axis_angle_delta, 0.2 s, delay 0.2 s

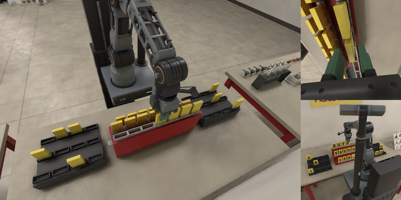R 474 23 223, 1 0 -100, 100 -3 1, 31. Base. Camera 730 -173 658, -57 32 -76, 42 91 6

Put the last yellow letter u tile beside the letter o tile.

position: -1.1 -5.0 3.0; rotation: 1.00 0.00 0.08 0.1; gripper: 3.2
